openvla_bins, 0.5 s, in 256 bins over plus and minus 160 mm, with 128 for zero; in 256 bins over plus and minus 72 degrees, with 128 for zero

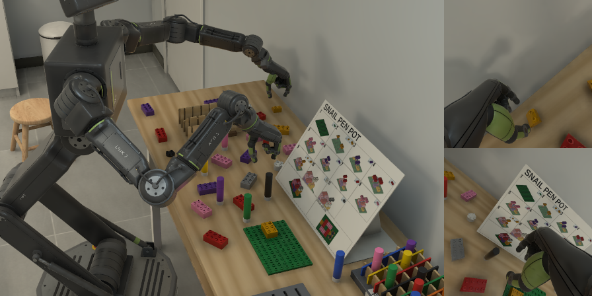R 121 25 1741, -1 85 53, 95 -17 28, 26, tips 15 19 124, 15 76 126, 6 44 74, -10 40 66, -21 39 59. L 211 -203 2299, -2 84 53, -98 10 -19, 27, tips 15 -17 125, 15 -76 125, 6 -44 74, -10 -40 66, -22 -39 60. Base. Camera 1143, 2 -84 -54

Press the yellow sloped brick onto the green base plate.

128 128 128 128 128 128 69 128 128 128 128 128 128 128 128 128 128 128 128 128 128 128 127 133 131 128 128 128 74 128 128 128 128 128 128 128 128 128 128 128 128 128 128 128 128 128 128
